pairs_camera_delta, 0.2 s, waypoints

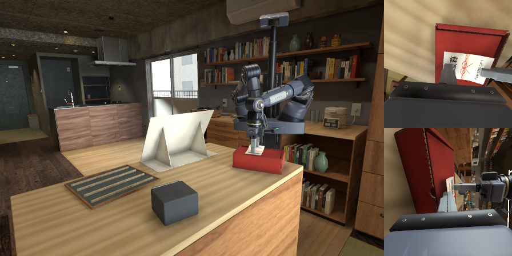R 340 93 1127, -30 51 -80, -18 -86 -48, 0. L 298 109 1044, 2 98 19, 45 -18 88, 0. Base. Camera 1206, -2 -98 -19

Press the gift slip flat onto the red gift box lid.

R: position x=+0 y=+0 z=+0 rotation rx=+0.0 ry=-0.1 rz=+0.0 grip=-1 | L: position x=+0 y=+6 z=+1 rotation rx=+0.0 ry=+0.0 rz=+0.1 | base forward=+0 left=+0 turn_left=+0.0
